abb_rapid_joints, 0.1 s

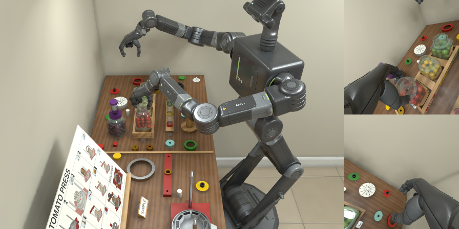R joints 11 69 16 98 55 -85 24, 423 -573 255, 0 0 -100, 91 -43 0, 61, tips 15 9 125, 24 85 125, 7 85 126, -10 40 66, -21 39 60. L joints 75 -9 -80 70 51 -66 35, 469 -228 169, 0 0 -100, -70 71 0, 46, tips 16 -17 125, 24 -77 126, 7 -77 125, -10 -43 56, -22 -42 51. Torso joints 386. Base. Camera 811 1061 1191, -28 -73 -63, -94 35 0
T_ROB_R: MoveAbsJ [11.4,69.3,15.8,98.2,55.0,-85.3,24.1], vmax, fine, tool0;
T_ROB_R: g_MoveTo 60.6;
T_ROB_R: Set_thumb [15.1,9.0,124.6];
T_ROB_R: Set_index [23.6,84.6,125.5];
T_ROB_R: Set_middle [6.5,84.6,125.7];
T_ROB_R: Set_ring [-10.0,40.4,66.1];
T_ROB_R: Set_little [-21.4,39.3,59.7];
T_ROB_L: MoveAbsJ [74.9,-9.4,-79.6,70.3,51.0,-65.6,35.3], vmax, fine, tool0;
T_ROB_L: g_MoveTo 45.8;
T_ROB_L: Set_thumb [16.1,-16.5,124.6];
T_ROB_L: Set_index [24.3,-77.4,125.5];
T_ROB_L: Set_middle [7.0,-77.3,125.4];
T_ROB_L: Set_ring [-10.3,-43.2,55.6];
T_ROB_L: Set_little [-21.9,-41.6,50.8];
Set_torso [385.7];
Set_base [0.0,0.0,0.0];

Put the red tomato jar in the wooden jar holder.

T_ROB_R: MoveAbsJ [11.2,69.2,15.9,98.3,55.0,-85.2,24.1], vmax, fine, tool0;
T_ROB_R: g_MoveTo 60.5;
T_ROB_R: Set_thumb [15.3,8.9,124.6];
T_ROB_R: Set_index [23.6,84.4,125.5];
T_ROB_R: Set_middle [6.6,85.2,125.7];
T_ROB_R: Set_ring [-10.0,40.3,65.9];
T_ROB_R: Set_little [-21.2,39.3,59.8];
T_ROB_L: MoveAbsJ [75.6,-10.0,-81.1,69.2,51.8,-64.2,35.9], vmax, fine, tool0;
T_ROB_L: g_MoveTo 31.2;
T_ROB_L: Set_thumb [20.4,-58.7,109.6];
T_ROB_L: Set_index [21.7,-54.3,120.4];
T_ROB_L: Set_middle [6.1,-55.3,118.0];
T_ROB_L: Set_ring [-10.6,-43.5,55.3];
T_ROB_L: Set_little [-21.5,-41.5,50.8];
Set_torso [386.7];
